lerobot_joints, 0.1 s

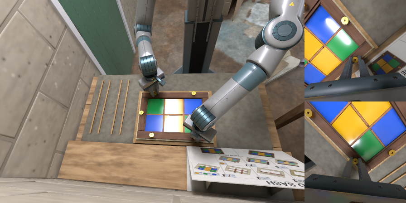R joints 0 17 -8 113 18 -110 155, 426 -292 75, -1 0 -100, 63 -77 0, 21. L joints 64 -8 -99 37 -102 67 -164, 673 -72 76, 0 0 -100, 56 83 0, 21. Torso joints 923. Base. Camera 880 -162 881, -44 -15 -89, -8 99 -13
{"right_j1.pos": 0.3, "right_j2.pos": 17.3, "right_j3.pos": -7.9, "right_j4.pos": 113.4, "right_j5.pos": 18.1, "right_j6.pos": -110.4, "right_j7.pos": 155.3, "right_grip.pos": 17, "left_j1.pos": 64.5, "left_j2.pos": -8.3, "left_j3.pos": -98.9, "left_j4.pos": 37.3, "left_j5.pos": -102.5, "left_j6.pos": 66.9, "left_j7.pos": -164.0, "left_grip.pos": 17, "t1.pos": 923.4, "forward.pos": 0.0, "left.pos": 0.0, "turn_left.pos": 0.0}

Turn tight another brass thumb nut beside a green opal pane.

{"right_j1.pos": -0.5, "right_j2.pos": 12.9, "right_j3.pos": -3.4, "right_j4.pos": 113.6, "right_j5.pos": 13.9, "right_j6.pos": -111.4, "right_j7.pos": 165.9, "right_grip.pos": 0, "left_j1.pos": 64.5, "left_j2.pos": -8.3, "left_j3.pos": -98.9, "left_j4.pos": 37.5, "left_j5.pos": -102.5, "left_j6.pos": 67.0, "left_j7.pos": -163.5, "left_grip.pos": 0, "t1.pos": 923.6, "forward.pos": 0.1, "left.pos": 0.0, "turn_left.pos": 0.0}
